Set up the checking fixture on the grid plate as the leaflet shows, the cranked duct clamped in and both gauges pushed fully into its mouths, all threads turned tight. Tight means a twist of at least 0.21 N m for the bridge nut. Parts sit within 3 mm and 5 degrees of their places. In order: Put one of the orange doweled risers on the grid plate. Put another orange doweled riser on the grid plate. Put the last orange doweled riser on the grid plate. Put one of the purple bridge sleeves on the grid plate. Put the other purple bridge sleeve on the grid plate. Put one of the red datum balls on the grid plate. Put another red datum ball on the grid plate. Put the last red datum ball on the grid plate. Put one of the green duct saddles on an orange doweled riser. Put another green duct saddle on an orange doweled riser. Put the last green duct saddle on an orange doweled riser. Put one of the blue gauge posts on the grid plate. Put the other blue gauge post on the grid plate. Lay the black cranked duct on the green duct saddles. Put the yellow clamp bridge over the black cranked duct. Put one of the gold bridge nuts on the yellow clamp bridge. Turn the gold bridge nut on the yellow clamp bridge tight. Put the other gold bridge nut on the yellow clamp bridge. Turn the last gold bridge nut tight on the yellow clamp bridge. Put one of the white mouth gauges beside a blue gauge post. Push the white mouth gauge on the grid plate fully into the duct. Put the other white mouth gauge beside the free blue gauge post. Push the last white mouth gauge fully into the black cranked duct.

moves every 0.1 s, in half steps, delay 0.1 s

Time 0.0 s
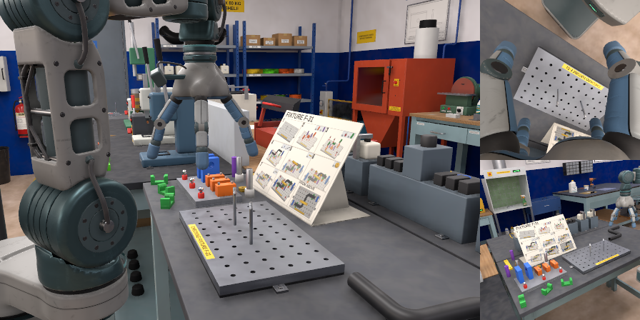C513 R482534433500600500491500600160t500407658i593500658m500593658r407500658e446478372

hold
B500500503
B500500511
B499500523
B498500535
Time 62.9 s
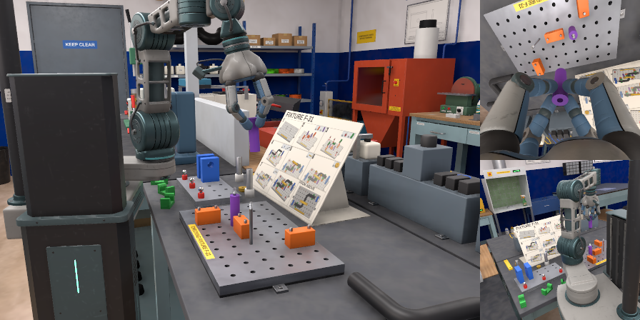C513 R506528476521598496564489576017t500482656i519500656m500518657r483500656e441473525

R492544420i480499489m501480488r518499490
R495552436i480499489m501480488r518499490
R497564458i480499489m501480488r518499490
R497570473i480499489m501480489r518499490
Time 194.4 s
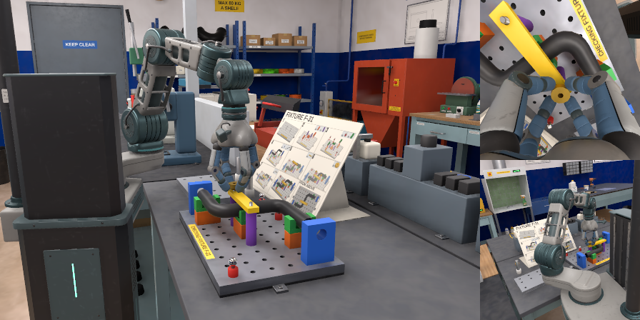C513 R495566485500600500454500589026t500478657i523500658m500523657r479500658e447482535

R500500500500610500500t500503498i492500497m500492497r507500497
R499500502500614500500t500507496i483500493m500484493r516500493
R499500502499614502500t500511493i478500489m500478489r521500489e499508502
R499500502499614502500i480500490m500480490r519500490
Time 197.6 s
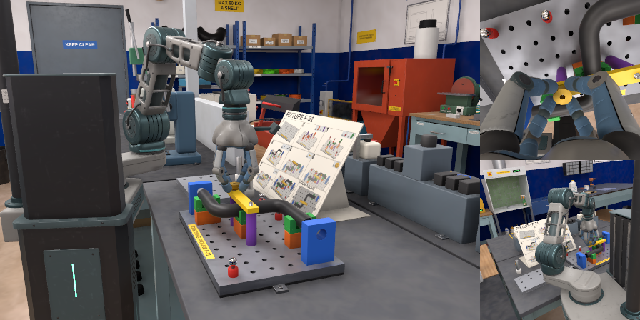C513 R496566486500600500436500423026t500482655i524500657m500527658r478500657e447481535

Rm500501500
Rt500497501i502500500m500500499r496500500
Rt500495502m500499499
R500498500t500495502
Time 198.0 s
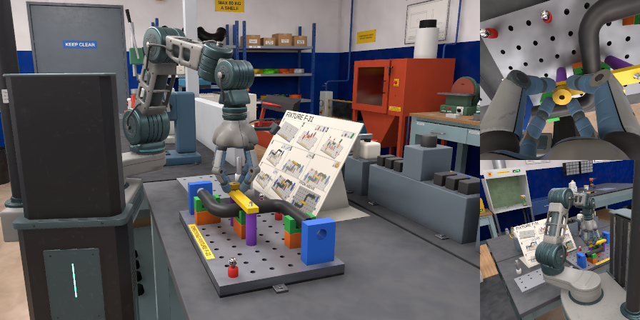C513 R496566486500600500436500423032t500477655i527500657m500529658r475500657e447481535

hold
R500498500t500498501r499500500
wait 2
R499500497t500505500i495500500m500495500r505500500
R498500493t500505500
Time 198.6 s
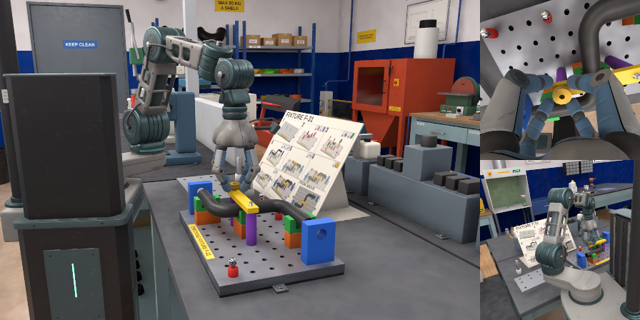C513 R496566486500600500436500423036t500473657i527500657m500528657r472500657e447481535

Rt500505500i495500500m500495500
R499500497501506498500t500505500i495500500m500495500r505500500
R500500500501540498500t500504500i495500500m500495500r501500500
R500500500500576500500t500502499i497500499m500497499r503500499
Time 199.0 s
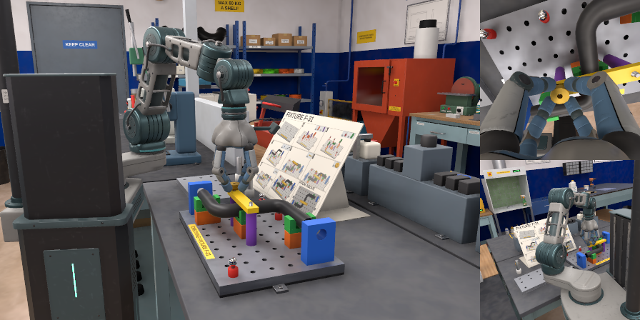C513 R495566485501600500432500426025t500479658i522500658m500523658r477500658e447481535

R500502500499596502500t500505497i493500496m500492496r508500496
R500502500500600500500t500508495i487500493m500486492r515500493
R500500500500600500500t500512494i483500491m500481490r519500491
R500498500500598500500i482500491m500481490r519500490
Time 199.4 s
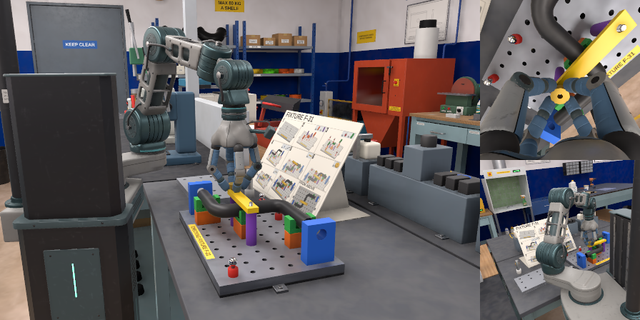C513 R495566485500600500401500486023t500480657i520500657m500522657r478500657e447480535

R502498501500598500500i483500491r518500491
R502498501500592500500t500508496i487500493m500486493r514500493
R501498503500560500500t500503499i496500498m500495498r505500498
Rt500499500i501500500m500501500r499500500
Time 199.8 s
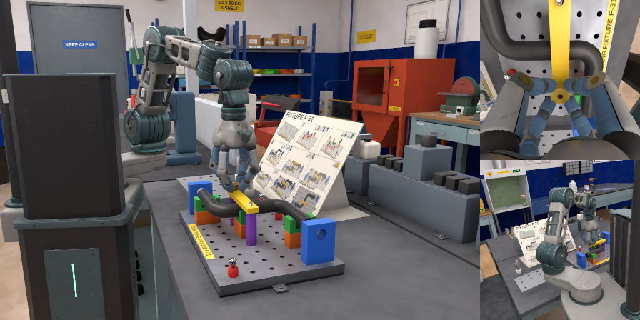C513 R495566485500600500414500550022t500480656i520500657m500522657r479500657e447480535

Rt500497500i503500500m500503500r496500500
Rt500495500i504500500m500505500r495500500
hold
Ri502500500m500502500r498500500
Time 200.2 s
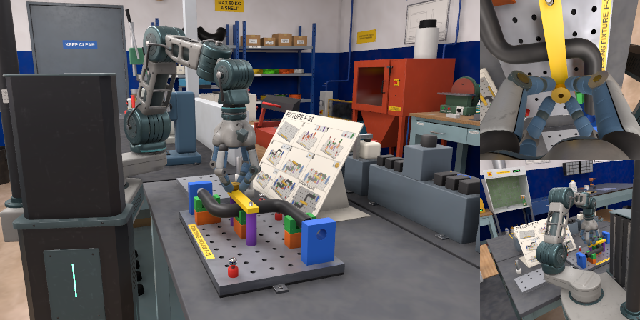C513 R495566485500600500416500554030t500476657i524500657m500525657r475500657e447480535

Rt500498500i502500500r499500500
Rt500498500i502500500m500501500r499500500
Ri502500500
R499498497500494500500
R499498497500454500500
R500498500500412500500
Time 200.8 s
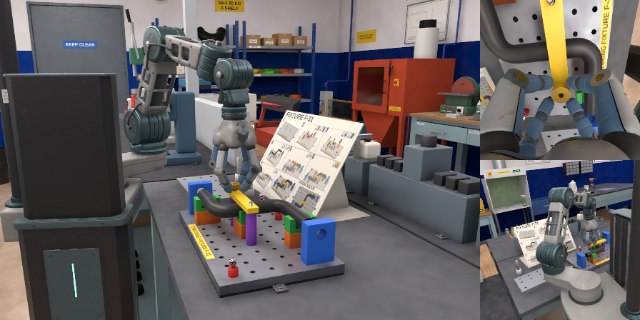C513 R495566485500600500415500552036t500473657i527500657m500528657r473500657e447480535

R500500500500390500500
R500500500500386500500i501500500
R500500500500386500500
R500500500501386498500
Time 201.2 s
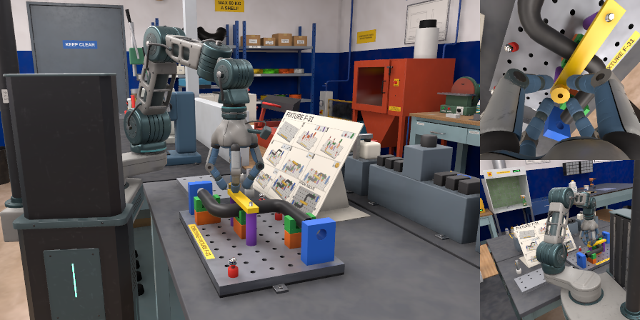C513 R495565485500600500401500483036t500473657i527500657m500528657r473500657e447480535

R500500500501386498500
R498500499500386500500
R500500500500386500500
R502500501500384500500
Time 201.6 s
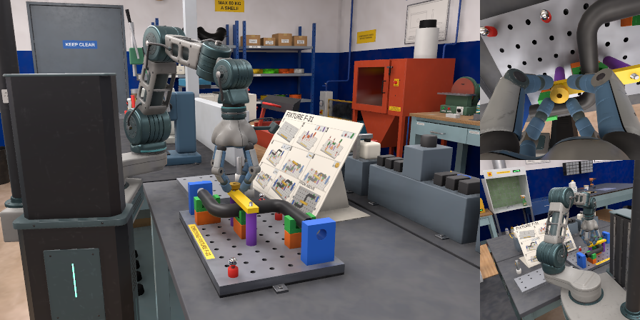C513 R495565485500600500446500416036t500473657i528500657m500528657r473500657e447480535

R500498500500384500500e497506501
R500498500500386500500
R499500502500386500500
R500502500500386500500
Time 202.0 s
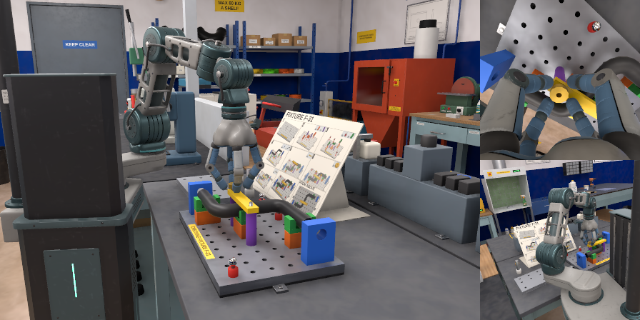C513 R495565485500600500526500403036t500473657i528500657m500528657r473500657e447481535

R500500500500386500500
R500500500500386500500
R500500500500386500500
R500500500500386500500
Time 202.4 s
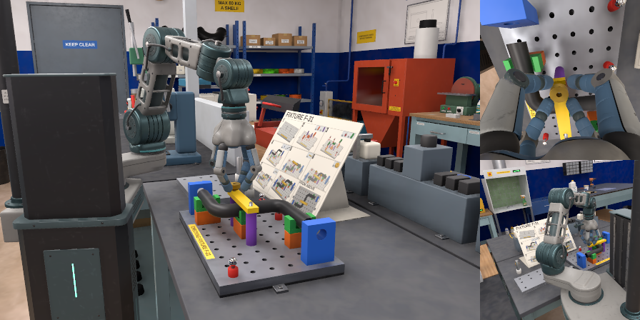C513 R495565485500600500589500454036t500473657i528500657m500528657r473500657e447481535

R500500500500386500500
R500500500500386500500
R500500500500386500500
R500500500500386500500
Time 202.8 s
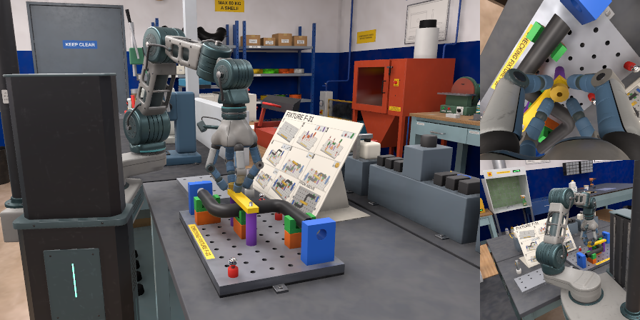C513 R495565485500600500594500535036t500473657i528500657m500528657r473500657e447481535

R500500500500386500500
R500500500500386500500
R500500500500384500500e497506503
R500498500501384498500
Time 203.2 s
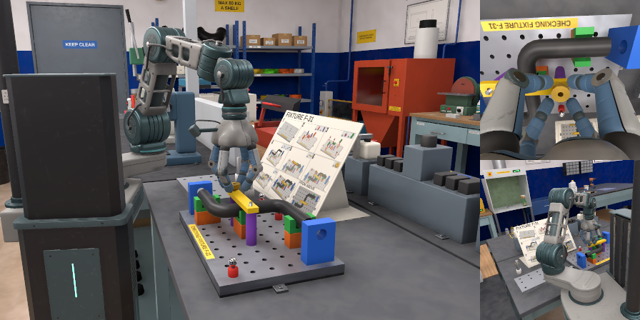C513 R495565485500600501537500593036t500473657i528500657m500528657r473500657e447481535

R499498502501386498500
R500500500500394500500
R500502500500432500500
R499500502500474500500
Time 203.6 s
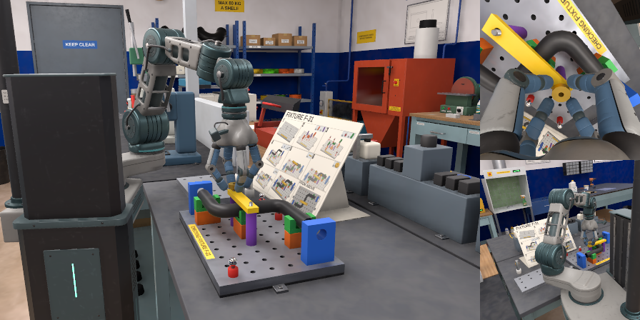C513 R496565485500600501458499591036t500473657i528500657m500528657r473500657e447482535

hold
hold
hold
R500502500t500509500i490500500m500495500r504500500
hold
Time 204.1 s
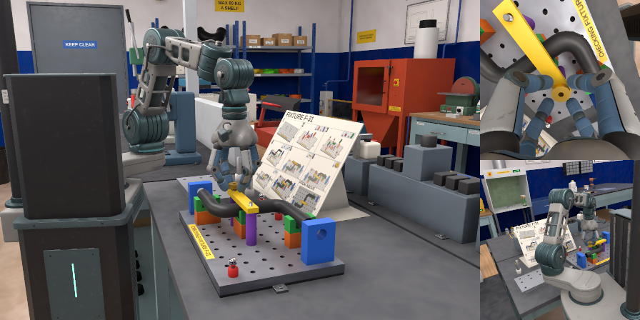C513 R496565485500600501448499585036t500473657i528500657m500528657r473500657e447481535

R500502500t500504500i496500500
R500502500500508500500t500498500i501500499m500495500r504500500
R500502500500546500500m500500499r504500500
R500500500500588500500m500501500
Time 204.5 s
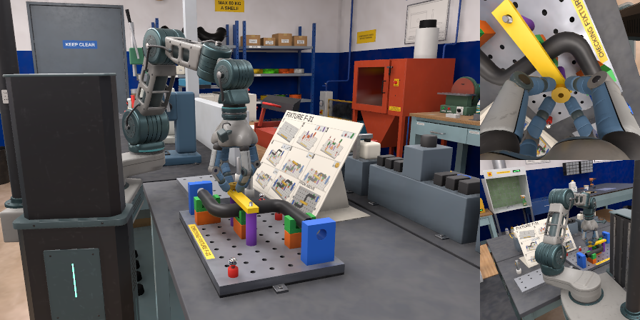C513 R495566485500600501450500586027t500477657i524500658m500524658r477500657e447482535

R500498500498610499500t500502499i496500499m500496499r502500499
R500500500500614500500t500507497i489500496m500488496r508500496
R500500500500614500500t500512495i482500492m500481492r516500492
R501500498500614500500t500513494i480500490m500481490r518500490
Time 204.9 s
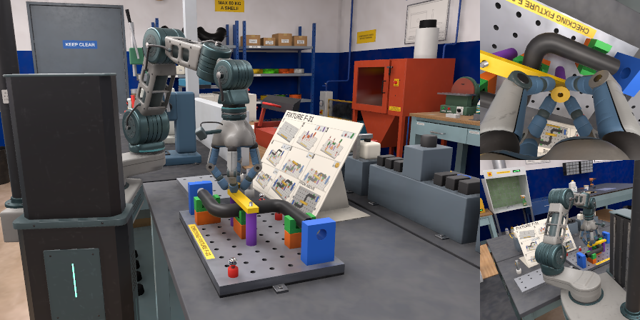C513 R495566485500600500519500598026t500477657i524500657m500522657r479500657e447481535

R501498498500614500500i481500491
R500498500500614500500r517500491
R500498500500614500500
R500498500500616500500
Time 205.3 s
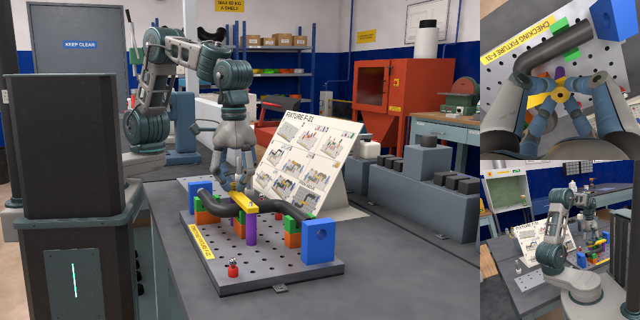C513 R495566485500600500585500553023t500479656i522500657m500521657r480500656e447481535

R502498501502616501500
R502498501502614501500
R501498503500614500500
R501498503500614500500
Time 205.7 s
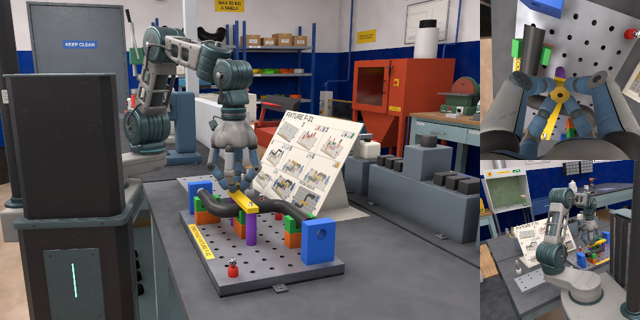C513 R495566485500600501596500472023t500478656i522500657m500521657r480500656e447481535

R503498503500614500500
R504498501500614500500
R504498501500614500500
R504498501500614500500
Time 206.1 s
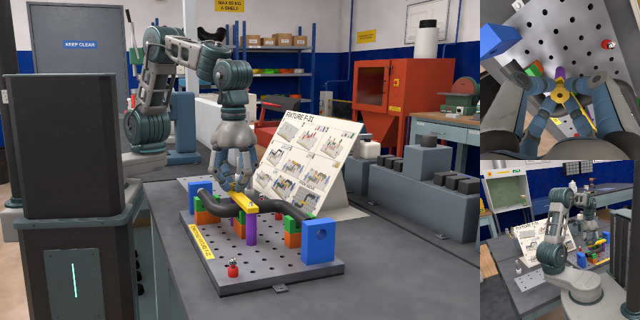C513 R495566485500600500544500410023t500479656i522500656m500521657r480500656e447480535

R504498501500614500500
R504498501500614500500
R504498501500614500500
R504498499500614500500
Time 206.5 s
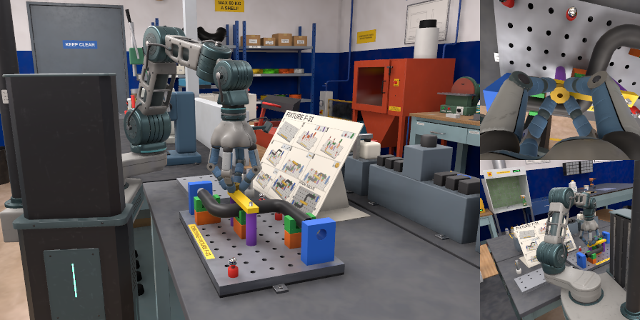C513 R495566485500600500463500407023t500479656i522500656m500521657r480500656e447480535

R504498499500614500500
R504498499498614499500
R504498499498614499500
R503496499500614500500t500511495m499481490r517499491
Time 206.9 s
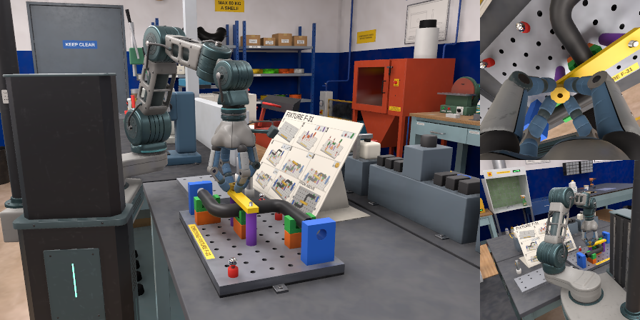C513 R495566485500600501406500465023t500479656i522500656m500521657r480500656e447480535

R503496499500614500500i482499491m499481490r517499491
R503498499500608500500t500508497i486500494m499486493r513500494
R503496499498568499500t500503499i495500498m500495498r504500498
R503496499500526500500t500499500i501500500m500501500r499500500
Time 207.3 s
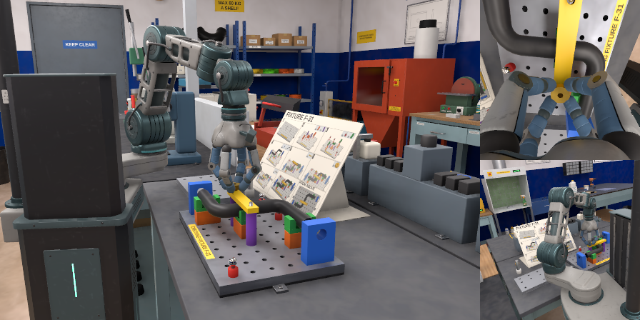C513 R495566485500600501410500544023t500479656i522500657m500521657r480500656e447480535

Rt500497500i503500500m500503500r497500500
R501498498500500500500t500496500i503500500m500503500r497500500
hold
R500500500t500499500
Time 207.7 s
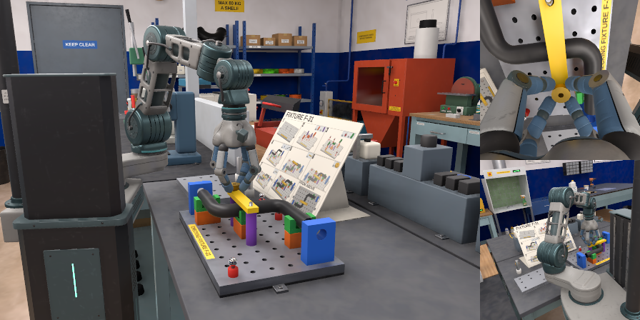C513 R495566485500600500416500554030t500476657i525500657m500525658r477500657e447480535

hold
Rm500501500r498500500
hold
R500498500500492500500t500499500
R500498500500454500500t500498500i501500500m500501500r498500500
R500498500500412500500t500498501m500501500
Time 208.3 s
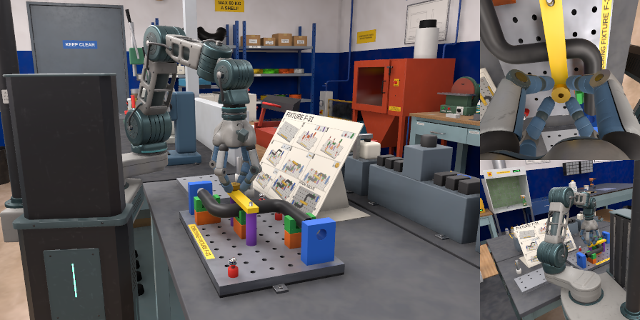C513 R495566485500600500415500552032t500475657i526500657m500526657r474500657e447480535

R500500500500390500500i502500500
R500500500501386498500t500499501m500501500r499500501
R500500500501386498500
R498500499500386500500
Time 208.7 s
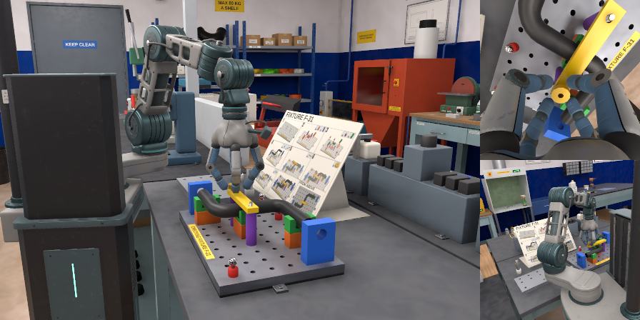C513 R496565485500600500401500483035t500473658i528500657m500527657r473500657e447480535

R499500502500384500500
R499500502500386500500
R500500500500386500500
R500500500500386500500
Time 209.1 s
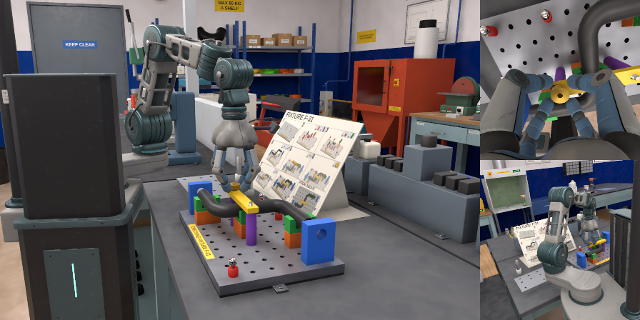C513 R495565485500600500446500416036t500472658i528500657m500528658r472500658e447479535

R500500500500386500500
R500498500500386500500
R500498500500386500500
R500500500500386500500
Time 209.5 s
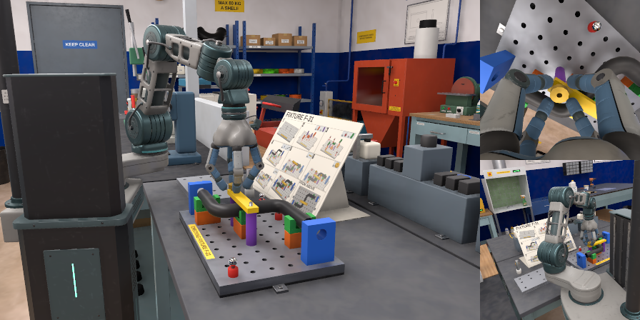C513 R495565485500600500526500403036t500472658i528500657m500528658r472500658e447479535

R500500500500384500500
R500500500500384500500
R500500500500386500500
R500500500500386500500
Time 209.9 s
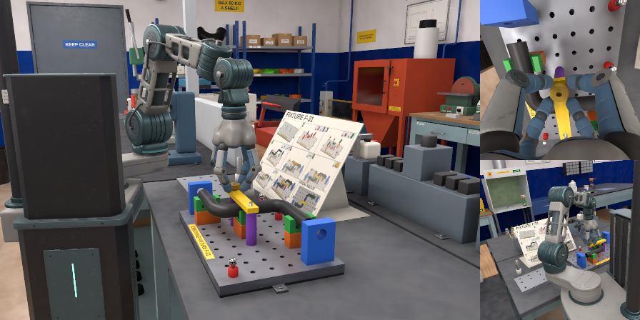C513 R495565485500600500589500455036t500472658i528500657m500528658r472500658e447479535

R500500500500386500500
R500500500500386500500
R500500500500386500500
R500500500500386500500
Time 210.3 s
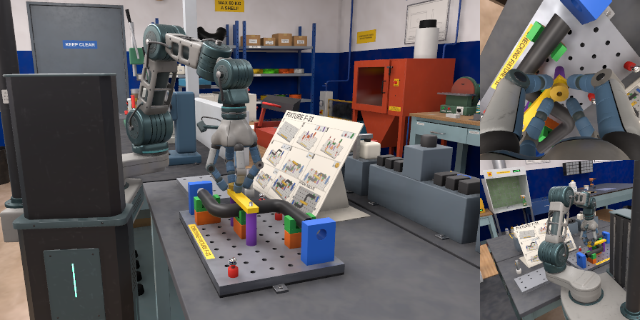C513 R495565485501600500594499535036t500472658i528500657m500528658r472500658e447479535

R500500500500386500500
R500500500500386500500
R500500500500386500500
R500500500500386500500
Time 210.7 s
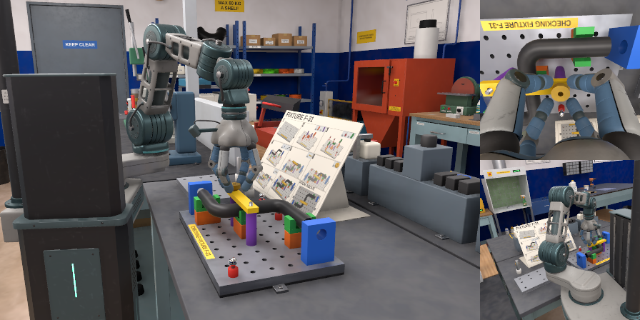C513 R495565485500600500537499593036t500472658i528500657m500528658r472500658e447479534

R500500500500386500500
R500500500500392500500
R500498500501432498500
R500498500501474498500
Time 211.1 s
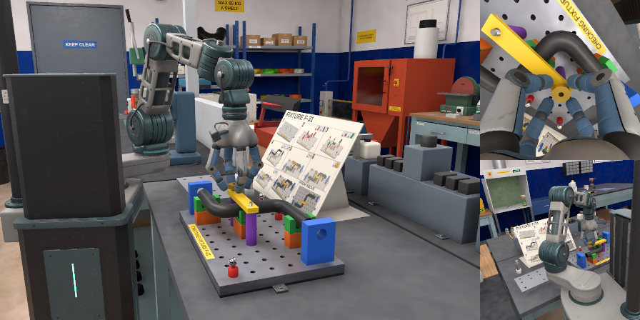C513 R496566485500600500458499591036t500472658i528500657m500528658r472500658e448479534

R498500499
hold
hold
Rt500506500i490500500m500495500r506500500
R500502500
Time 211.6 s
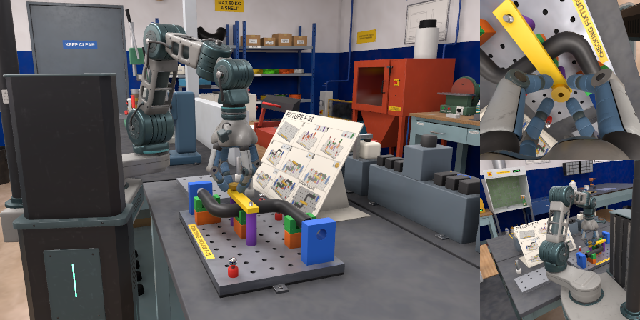C513 R495565485500600501448500585036t500472658i528500657m500528658r472500658e447479534

Rt500506500i495500500m500495500r506500500
R500500500500508500500t500505500i501500500m500495500r506500500
R502500501499546502500t500502499i497500499m500498499r502500499
R502500501499588502500t500505497i489500496m500492496r508500496
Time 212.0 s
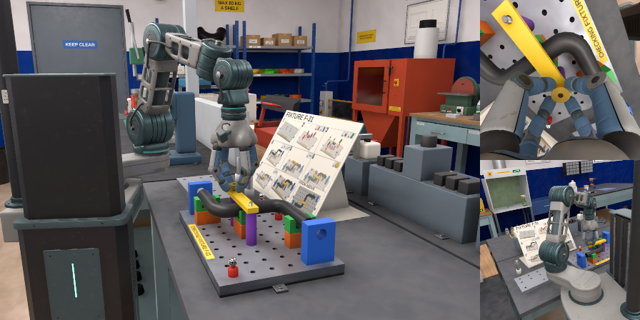C513 R495566485500600501450500586026t500479658i523500658m500523658r478500658e447479534

R500500500500610500500t500508495i483500492m500486493r513500493
R499500502498614499500t500511494i480500490m500483491r516500492
R499498502500614500500t500511494i479500489m500482491r517500491
R501498503500614500500t500512495i478500489m500482491r517500491
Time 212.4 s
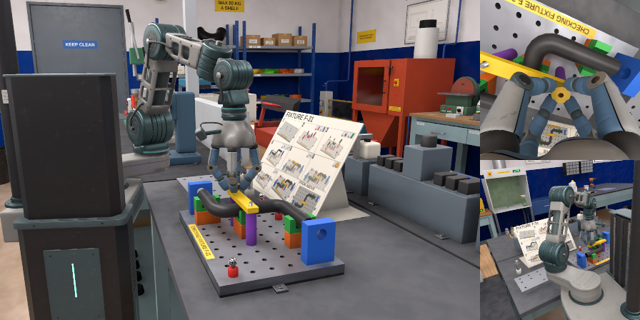C513 R495566485500600500519500598022t500480657i522500658m500522657r480500657e447479534

R502498501500614500500
R501498503500614500500
R502498501500614500500i479500489m501482491
R504498501500614500500
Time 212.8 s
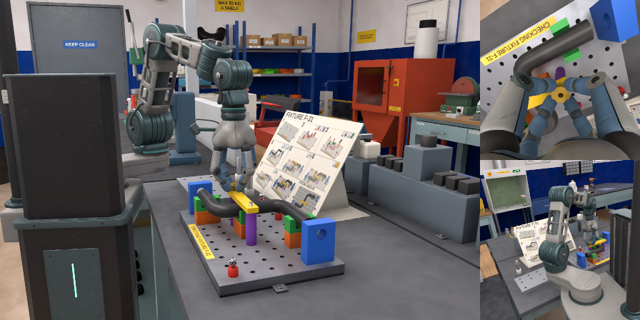C513 R495566485500600500585500552022t500480657i521500657m500521657r480500657e447479534

R504498501500614500500
R504498501500614500500
R504498501500614500500
R504498501500614500500
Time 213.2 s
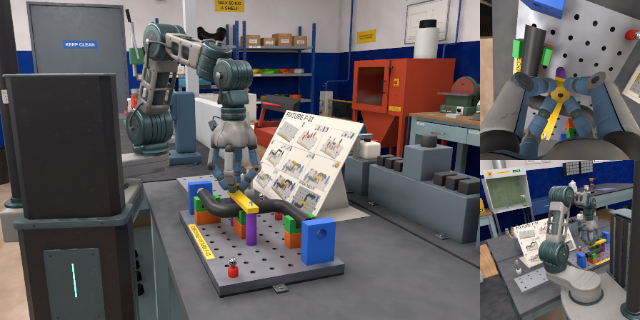C513 R495566485500600500596500472022t500480657i521500657m500521657r480500657e447479534

R504498501500614500500
R504498499500614500500t500512494i479500489m501483491
R504498499498614499500m501483491
R504498499498614499500m501483491
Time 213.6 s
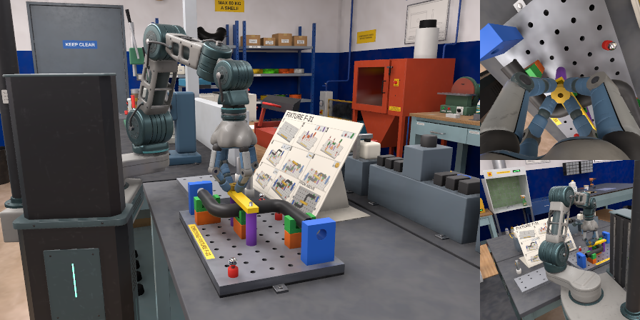C513 R495566485500600501544501410022t500480657i521500657m500521657r480500657e448479534

R504498499498616499500m501482491
R503498497500616500500m501482491
R503496497500614500500m501482491
R503496497498614499500m501482491
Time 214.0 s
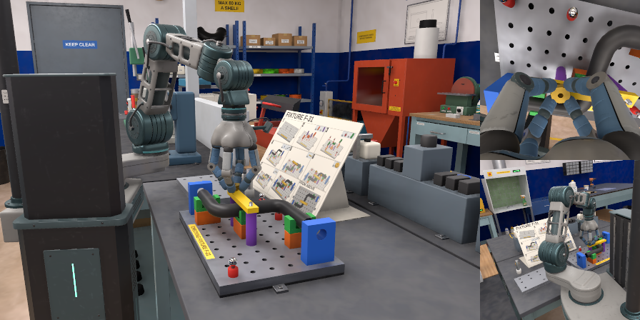C513 R495566485499600500463500407022t500480657i521500657m500521657r480500657e448479534

R500498494498616499500t500509496m502480490r518500491
R497500497500478500500t500504498m502476488r519500490
R497500501502428501500i478500488m502476488
R498500499m502477489r519501490
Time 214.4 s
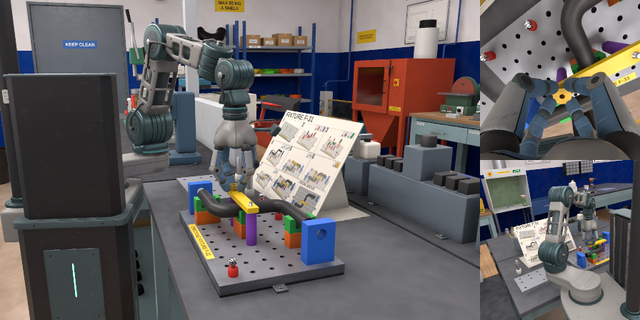C513 R496566486500600501425500434022t500484655i521500657m500525658r480500657e447479535

Ri479501489m502477489r518501490
Ri479501489m502477489r518501490
Rt500504498i485501493m501484493r513501494
Rt500501499i495500498m500495498r504500498
Rt500499500i501500500m500501500r499500500
Rt500497500i503500500m500503500r497500500
Rt500494501i506500500m500505500r495500500
Rt500491501i506500499m500505499r494500499
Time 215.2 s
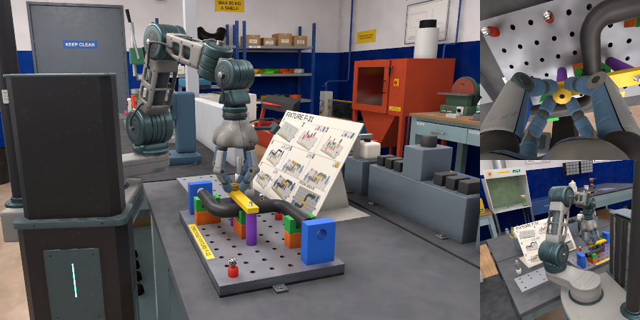C513 R496566486500600501438501422026t500482655i523500658m500527658r478500657e448479534

Rt500492502i504500500m500501500r495500500
R499500502m500498499
Rr499500501
R500498500
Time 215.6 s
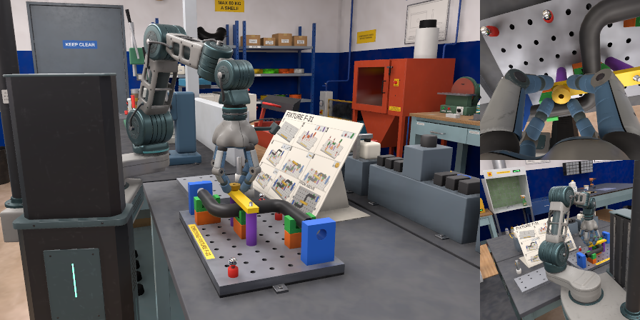C513 R496566486500600501438501422037t500473657i528500657m500529658r472500657e448479534

R500498500498500499500m500499500
R500498500
hold
hold
